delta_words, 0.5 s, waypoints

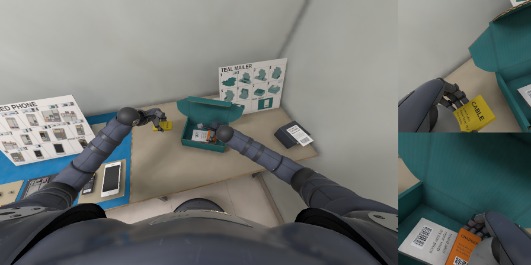R 65 637 397, -23 97 4, 20 0 98, 71, tips 15 3 125, 21 89 125, 4 88 125, -12 88 121, -27 86 109. L -185 554 404, 24 97 0, -2 0 -100, 45, tips 15 -13 124, 21 -74 125, 4 -73 125, -13 -71 122, -28 -71 109. Base. Head 1 57. Camera 1508, 0 84 54, 100 0 0

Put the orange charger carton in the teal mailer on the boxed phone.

R down 12 tipaway 0 open 9t500495500i500505500m500505500r500505500l501502500 L left 1 tipaway 0 close 14t500489499i500505499m500503500r500502500l500500500 B500500500 E499500
